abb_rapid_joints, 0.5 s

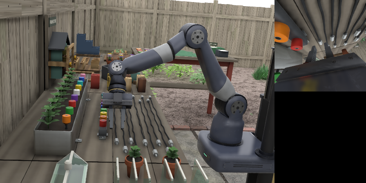R joints -8 42 69 39 69 83, 575 210 53, -1 59 -80, -100 -2 1, 29. Torso joints 388. Base. Camera 626 1259 472, -11 -96 -26, -99 9 7
MoveAbsJ [-8.4,41.9,69.5,39.3,68.8,82.8], vmax, fine, tool0;
g_MoveTo 29.4;
Set_torso [387.8];
Set_base [0.0,0.0,0.0];

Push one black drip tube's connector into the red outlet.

MoveAbsJ [-9.4,42.5,70.3,39.8,66.9,83.1], vmax, fine, tool0;
Set_base [0.0,-0.1,0.0];
